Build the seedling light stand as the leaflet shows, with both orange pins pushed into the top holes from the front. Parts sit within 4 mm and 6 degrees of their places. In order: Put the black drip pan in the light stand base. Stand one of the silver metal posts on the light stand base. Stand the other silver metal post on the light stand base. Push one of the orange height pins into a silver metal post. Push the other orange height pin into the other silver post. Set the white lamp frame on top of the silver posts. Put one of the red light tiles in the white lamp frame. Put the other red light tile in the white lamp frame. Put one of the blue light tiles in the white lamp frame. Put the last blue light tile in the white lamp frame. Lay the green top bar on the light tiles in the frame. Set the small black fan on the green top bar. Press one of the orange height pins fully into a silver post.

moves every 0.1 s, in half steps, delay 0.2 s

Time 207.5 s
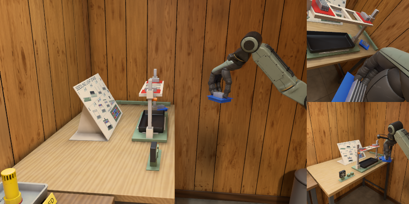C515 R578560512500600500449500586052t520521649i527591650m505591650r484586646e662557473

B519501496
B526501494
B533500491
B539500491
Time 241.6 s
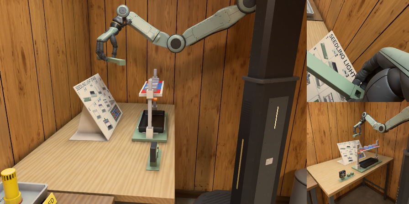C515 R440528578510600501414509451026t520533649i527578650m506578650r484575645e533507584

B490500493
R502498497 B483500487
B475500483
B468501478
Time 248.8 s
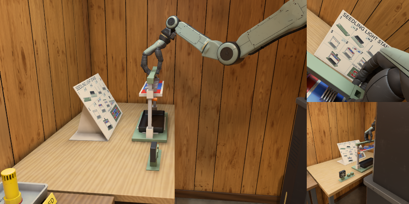C515 R501543558508600497400508504026t520533649i527577650m505577650r484575645e587515510

hold
hold
hold
Rt500506498i500496499m500498499
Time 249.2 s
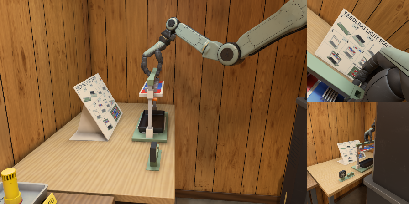C515 R501545558508600497400508504026t520533649i527577650m505577650r484575645e587516510

Rt500501500i500499500m500499500r500499500
Rt500499500i500501500m500501500r500501500
Ri500501500
Rt500500499i500501500m500501500r500502500
Rt500499500i500501500m500502500r500502500
Rt500495500i500505500m500505500r500506500
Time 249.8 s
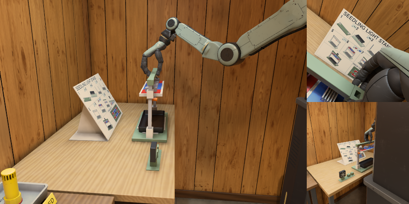C515 R501545558508600497400508504029t520530649i527579650m505578650r484576645e587516510

Rt500494500i500508500m500507500r500510500
Rt500496500i500506500m500506500r500509500
hold
hold
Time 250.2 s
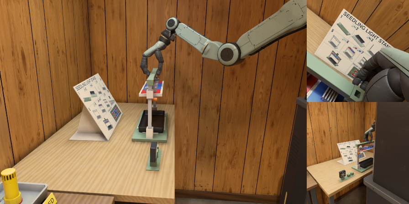C515 R501545558508600497400508504040t520526649i527585650m505584650r484583645e587516510

hold
R502488501t500501500
R502466501
R500442493500496500500t500498500i500503500m500503500r500503500
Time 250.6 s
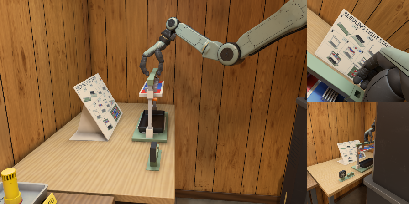C515 R501544558508600497400508504042t520525649i527586650m505586650r484587645e587516510

R503426480500492503500t500494500i500506500m500507500r500506500
R505428459499484504500t500491500i500509500m500509500r500509500
R508446436501472506500t500489500i500511500m500511500r500511500
R509470420500466507500t500488500i500511500m500511500r500511500
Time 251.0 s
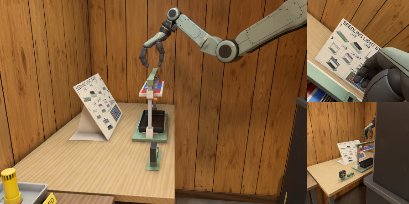C515 R501529553506600498400506497053t520521649i527592650m505592650r484592645e585513511

R510492413498464506500t500490500i500510500m500510500r500510500
R507508410498464506500
R506520408499464504500t500497500
R507530403499464504500
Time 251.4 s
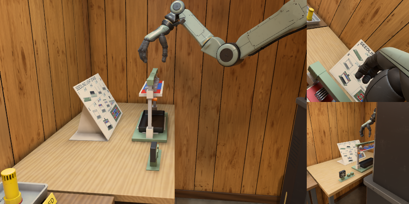C515 R503526535500600500404500472077t519508649i527604650m505605650r484605645e585518505

R507538403498464503500
R505544402498464503500
R503546405499464502500
R502548407499464502500
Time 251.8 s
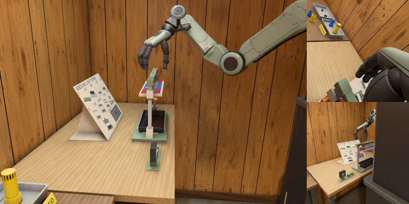C515 R504534514497600500415497447079t519507649i527605650m505605650r484606645e587526496

R501550408497464500500
R499554410498464499500
R498556412497464498500
R497560413497464498500
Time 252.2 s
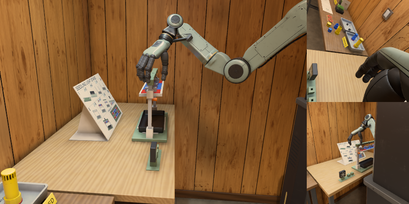C515 R504545493497600499433497425079t519507649i527605650m505605650r484606645e588532486

R497562416498464499500
R499564420500464500500
R500566423501464498500
R500572426501466498500
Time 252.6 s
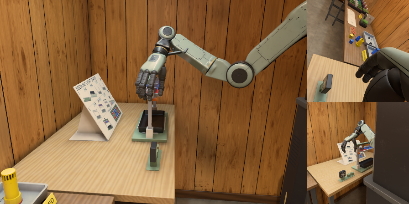C515 R503559475499600498457497410079t519507649i527605650m505605650r484606645e587534478

R502576430502466501500
R504580438503470502500
R502582450503474500500
R502576464502482501500
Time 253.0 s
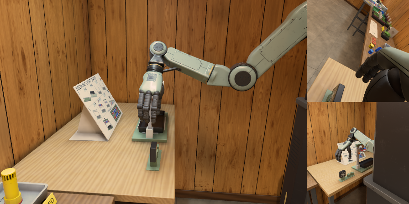C515 R504576459500600499481499402079t519507649i527605650m505605650r484606645e586535470

R501562481500490503500
R502540494
R501514498
hold
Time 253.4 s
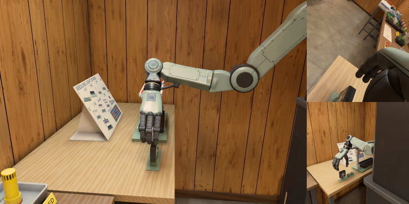C515 R504590454500600500491500400079t519507649i527605650m505605650r484606645e586535468

hold
R500500500
R498508499
R498520499501500498500
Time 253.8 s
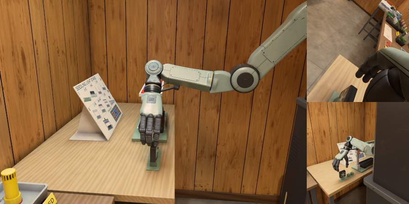C515 R504590454499600500491500400079t519507649i527605650m505605650r484606645e586535468

R498528499
R498532499500498500500
R500532500
R500528500500500500500
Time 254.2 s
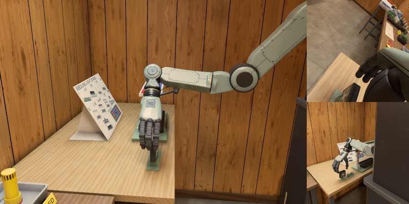C515 R504596453500600501491501400079t519507649i527605650m505605650r484606645e585534468

R502520501
hold
hold
Rt500502500m500498500r500498500
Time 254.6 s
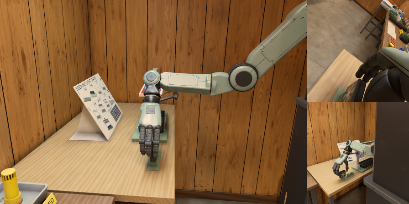C515 R504600454500600500491501400079t519507649i527605650m505605650r484606645e585534468

Rt500506500i500497500m500495500r500495500
Rt500509500i500493500m500491500r500492500
Rt500511500i500490500m500490500r500490500
Rt500511500i500490500m500489500r500489500
Rt500510500i500490500m500495500r500490500
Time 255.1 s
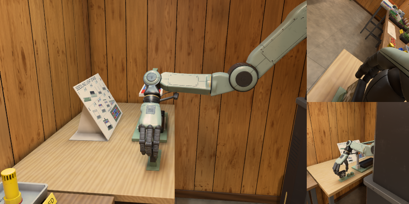C515 R504600454500600501491501400067t520514649i527600650m505599650r484600645e585534468

Rt500497500i500495500m501500500r500495500
Rt500502499i500499499m500499499r500498500
Rt500507499i500497499m500497499
Rt501513498i500496499m500496499
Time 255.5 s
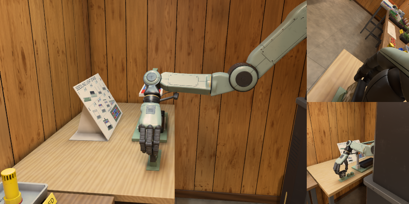C515 R504600454500600501491501400058t519517649i527593651m505594650r484589646e585534468

R500500500t501511499
Rt501512499i500493499m500495499r500498500
hold
hold
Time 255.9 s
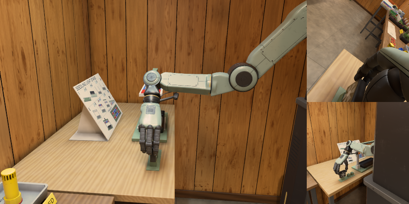C515 R504600454500600501491501400056t520519648i527593650m505594650r484588646e585534468

R500482500
R500464500
R500450503500504500500
R504442505500508500500
R504430515498518499500
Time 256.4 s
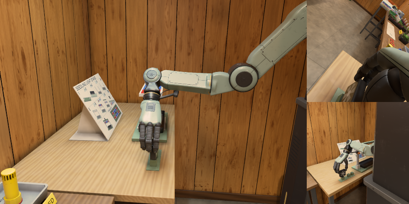C515 R504595454500600501491501400056t520519649i527593650m505593650r484587645e586535468

R507422525497528500500
R510428530497534500500
R512438531497536500500
R510446530497538500500
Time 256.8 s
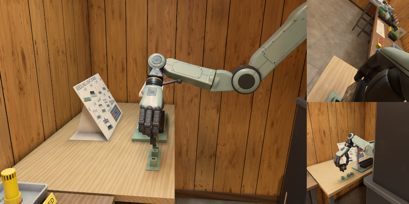C515 R505579458499600500475499403056t520519649i527593650m505593650r484587645e591538469

R507450530498536499500
R509452532498536499500
R509452532500536500500
R509456532499536502500
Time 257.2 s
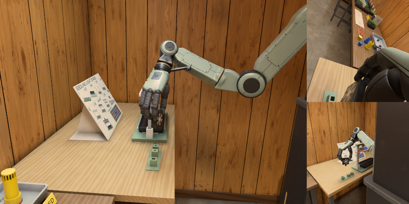C515 R507567464499600498449498414056t520519649i527593650m505593650r484587645e596541471

R508456533499536502500
R508456533502536501500
R508456533502534501500
R507458535502534501500
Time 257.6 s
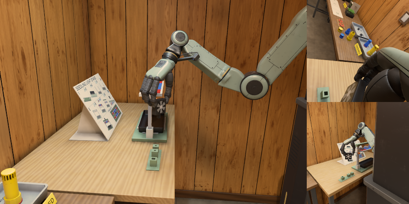C515 R509557472497600498427496432056t520519649i527593650m505593650r484587645e600543472

R505460536503536500500
R505460536503536500500
R505460536503536502500
R505460536503536502500
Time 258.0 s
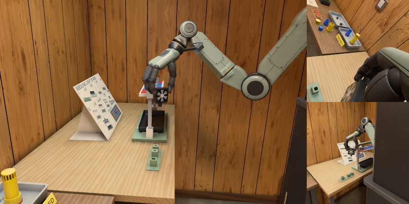C515 R510548480496600500411497455056t520519649i527593650m505593650r484587645e600544474

R505462536504536501500
R504462538504534501500
R503464540504534501500
R502466541504536501500
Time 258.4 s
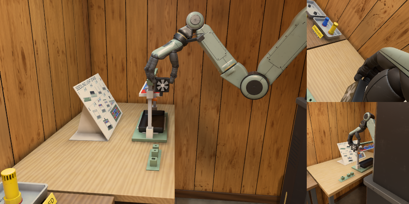C515 R511539488495600503402496481056t520519649i527593650m505593650r484587645e599543474

R502466541503536502500
R500468540503536502500
R499470542503536502500t499511499
R498470543503536502500
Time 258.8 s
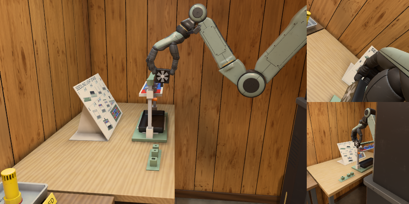C515 R512531497495600507401495509056t520519649i527593650m505593650r484587645e596541476

R497470545502536504500
R497474545502534504500
R496474546502534504500
R496476546500536503500
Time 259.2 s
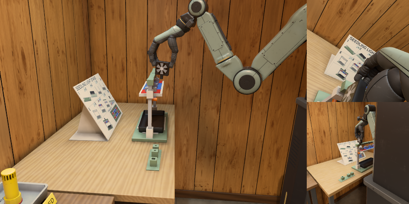C515 R511525507495599509407492536056t519519649i527593650m505593650r484587645e592538477

R496478546499536504500
R494480548501536506500t501512499
R493480550501536506500
R492480548499536504500
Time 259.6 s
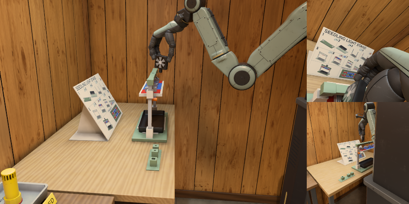C515 R510520518494599510421490560056t519519649i527593650m505593650r484587645e588534479

R492482548499534504500
R490484550499534504500
R490486550498536503500
R490488550499536502500
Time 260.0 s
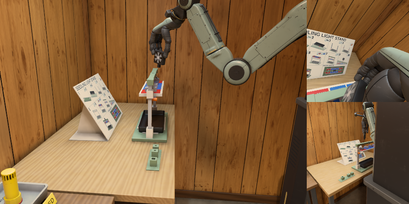C515 R508516529494599510440488579056t519519649i527593650m505593650r484587645e583529482

R488492550497536500500
R486494552496536499500
R488496550496532499500
R493498530497520500500
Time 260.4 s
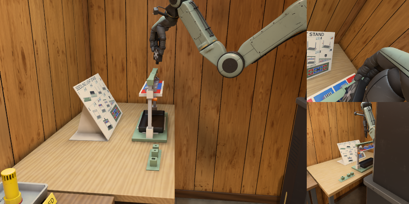C515 R506514540496600509465490593056t519519649i527593650m505593650r484587645e576521486

hold
R501498498
hold
R499500502500502500500t502512498m501495499
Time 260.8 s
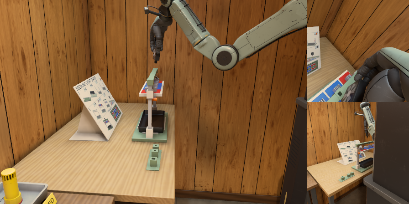C515 R505514546497600507477493597056t519519649i527593650m505593650r484587645e575518488

R492506524496514499500
R487512545492528497500
R485522554492534497500
R485534551492532497500
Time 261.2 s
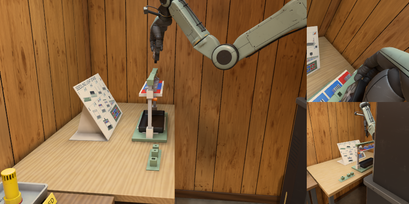C515 R504514549498600505484495599056t520519648i527593650m506593650r484587645e572514491

R491546536494522498500
R497546518497512500500
R499530504
R500508500
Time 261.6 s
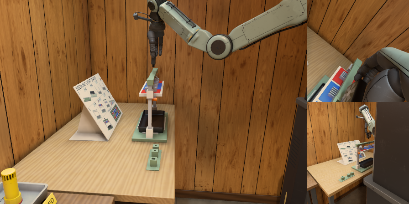C515 R501523558501600499505501600056t520519648i527593650m506593650r484587645e570508494

hold
hold
hold
R500502500500500497500
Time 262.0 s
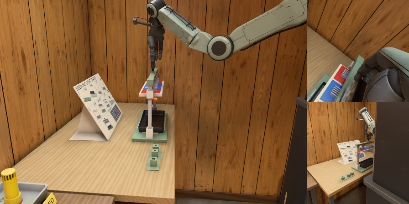C515 R501525559500600500506500600056t520519648i527593650m506593650r484587645e571509494

R500504500499500494500
R498506499
R498508499
R500510500
R503510500
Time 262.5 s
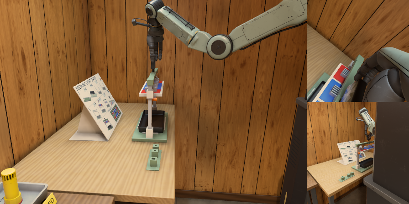C515 R501527559503600499506501600056t520519648i527593650m506593650r484587645e570508494

R503510500
R500510500
R500510500
R500512500
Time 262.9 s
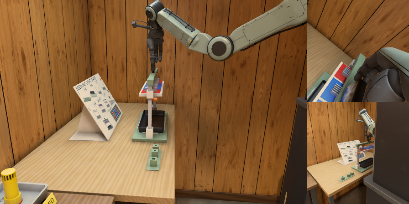C515 R501529559503600499506501600056t520519648i527593650m506593650r484587645e571510494

R500512500
R500510500
hold
hold
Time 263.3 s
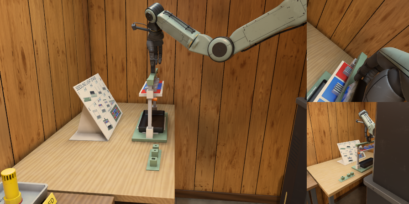C515 R501532559503600499506501600056t520519648i527593650m506593650r484587645e571511494

hold
Rt500506500i499497500m500497500
Rt501500500i500499500m500499500
Rt500499500i500501500m500501500r500501500
hold
Rt499500500i500501500m500502500r500502500
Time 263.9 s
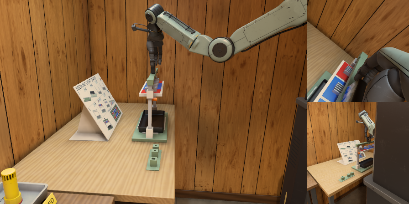C515 R501532559503600499506501600057t520517649i527594650m506594650r484587645e571511494

Rt500499500i500501500r500502500
Rt500495500i500505500m500505500r500506500
Rt500494500i500506500m500505500r500509500
Rt500496500i500504500r500511500
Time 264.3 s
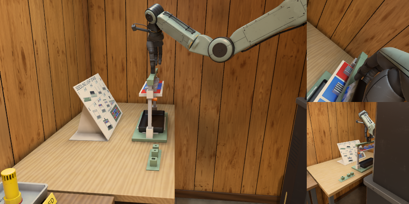C515 R501532559503600499506500600060t520516649i527595650m506596650r484589646e571511494

hold
hold
hold
R503488500
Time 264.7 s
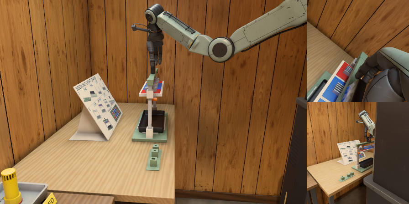C515 R501532559503600499506500600070t520512649i527600650m506600650r484601646e571511494

R503466500
R502442501t500505500i500496500m500497500r500497500
R504428505499498502500i500498500m500499500r500495500
R519428519498492506500t500508500i500497500m500498500
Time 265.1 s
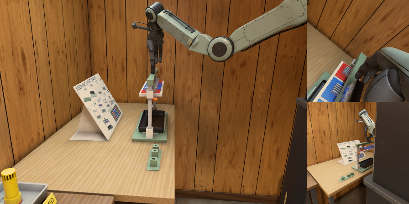C515 R501527559503600499506500600069t520512649i527600650m506600650r484601646e570508494

R544442542497484510500t499502500i500498500m500498500r500499500
R562470561497478515500t500502500m500499500r500499500
R573498569497476518500t500506500i500495500m500497500
R575522570499474519500t500499500i500499500m500498500
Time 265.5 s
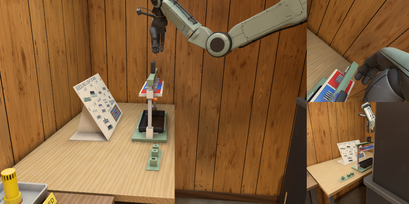C515 R507513565497600498497502600060t520518649i527596650m506597650r484597646e575508502

R569536568499474519500
R566544566496476519500i500502500
R564544565496480522500
R557534557496484522500t500499500
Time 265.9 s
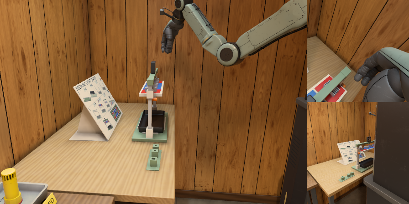C515 R522518580484598495477501597058t520518649i527595650m506596650r484596646e592520511

R545518543495486516500
R530508527497492510500
hold
hold
